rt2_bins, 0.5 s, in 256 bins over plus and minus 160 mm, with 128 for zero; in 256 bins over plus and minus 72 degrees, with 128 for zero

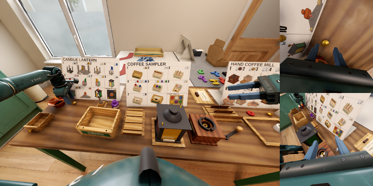R 425 -343 260, 40 74 -55, 88 -47 0, 55. L 531 510 50, 0 1 -100, -97 -25 0, 45. Base. Camera 114 6 501, 76 5 -65, 7 -100 0

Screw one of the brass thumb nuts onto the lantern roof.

0 128 128 128 128 128 128 129 132 126 111 127 128 129 150 128 128 128
